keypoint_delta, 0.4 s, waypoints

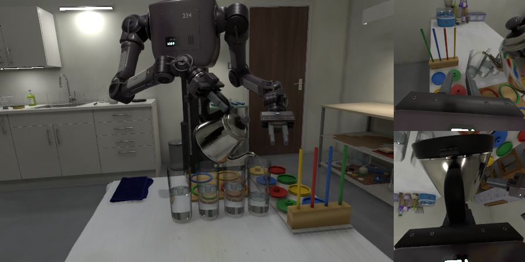R 85 87 701, 58 61 -54, 68 0 73, 18. L 258 208 732, -17 54 -82, -98 0 21, 30. Base. Camera 395, -1 22 98, 100 4 0

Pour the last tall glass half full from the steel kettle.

R501496499512500512489500487 L500500500 B500500500
